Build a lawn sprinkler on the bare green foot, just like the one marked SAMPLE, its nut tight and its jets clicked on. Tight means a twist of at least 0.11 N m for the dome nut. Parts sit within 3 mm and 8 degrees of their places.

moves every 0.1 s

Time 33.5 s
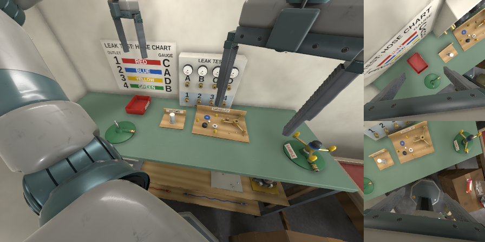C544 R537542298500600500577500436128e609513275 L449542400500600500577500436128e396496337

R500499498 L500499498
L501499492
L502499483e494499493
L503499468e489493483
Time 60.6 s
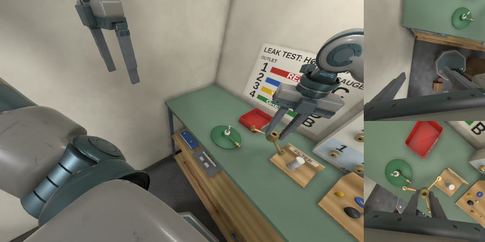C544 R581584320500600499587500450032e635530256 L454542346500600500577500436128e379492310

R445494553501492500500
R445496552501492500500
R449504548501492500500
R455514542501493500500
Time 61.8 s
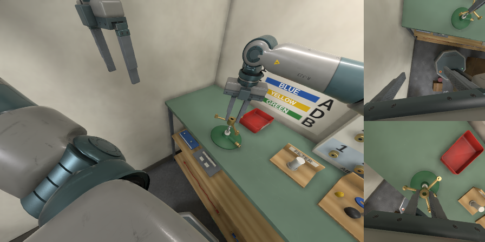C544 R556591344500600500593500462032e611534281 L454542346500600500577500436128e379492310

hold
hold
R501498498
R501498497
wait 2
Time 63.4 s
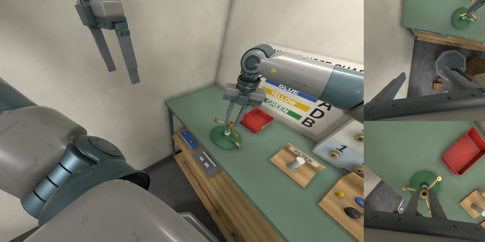C544 R557596344500600499593500464032e612538281 L454542346500600500577500436128e379492310

R500519498
R500520499
R500518499
R500514499
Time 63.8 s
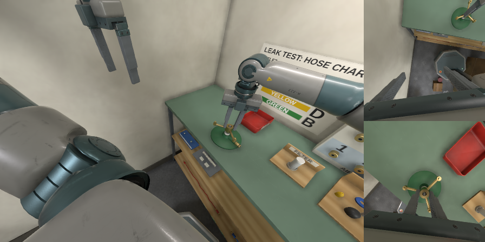C544 R557603344500600499593500464032e613542281 L454542346500600500577500436128e379492310

R500508499501500500500
hold
hold
hold
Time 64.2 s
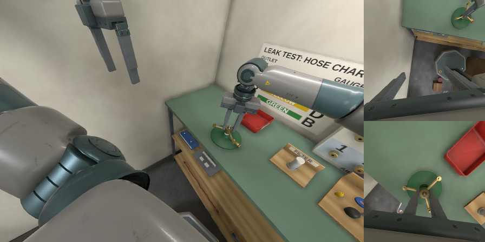C544 R557605344500600500593500464032e613543281 L454542346500600500577500436128e379492310

R500500499500500500520
hold
hold
hold
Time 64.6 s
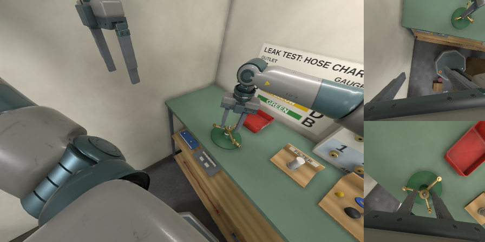C544 R557606344500600500593500464052e613543281 L454542346500600500577500436128e379492310

R500498498
R500490498
R501480498
R503465497e499478498
R508454493500501500500e502470494
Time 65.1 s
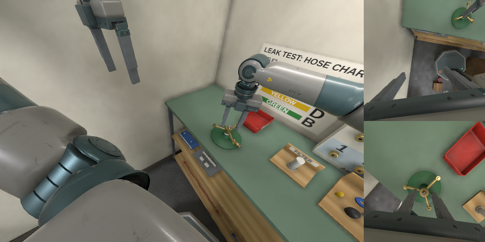C544 R557601344500600500593500464052e613540280 L454542346500600500577500436128e379492309

R519451484500504500500
R532457474500506500500
R545472465500509500500
R553486460500510500500
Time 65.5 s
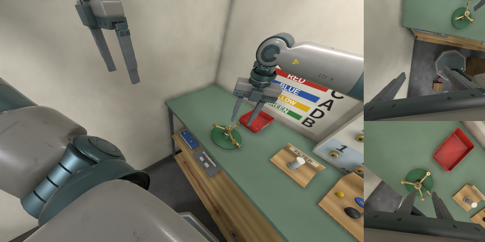C544 R565588338500600500591500459052e620532274 L454542346500600500577500436128e379492310

R557497457500511500500
R558502455499511500500
R558505455499511500500
R558505455499511500500
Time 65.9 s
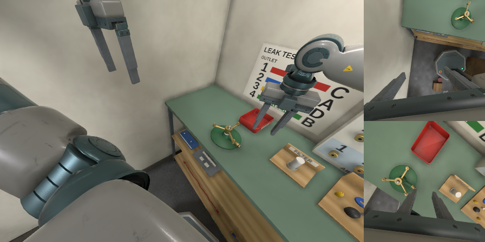C544 R582588325500600500586500449052e634533259 L454542346500600500577500436128e379492310

R558506455500511500500
R558505455500511500500e536507441
R558506454500511500500e532507441
R558505454499511500500e528505441
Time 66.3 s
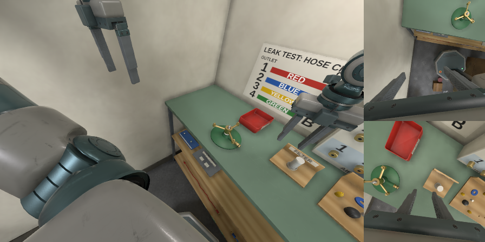C544 R600590312500600501579501439052e646535241 L454542346500600500577500436128e379492310

R558505455499511500500
R558505455499511500500
R558505455499511500500
R558505455500512500500
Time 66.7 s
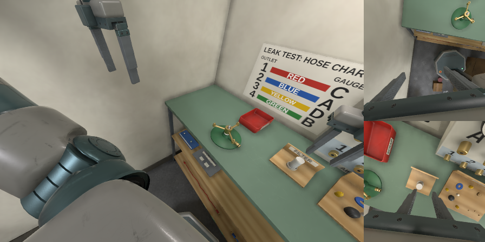C544 R616591300500600500572500431052e653538222 L454542346500600500577500436128e379492310

R558505455500512500500
R558506455500511500500
R558509455499511499500e507508445
R556514456499511499500e505510447
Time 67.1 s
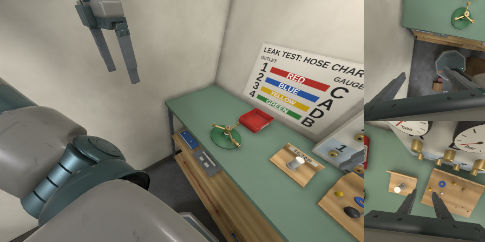C544 R634593287499600500563501422052e657541204 L454542346500600500577500436128e378492310

R549523462500510499500e503512454
R540530469500508500500
R526532479
R515529487
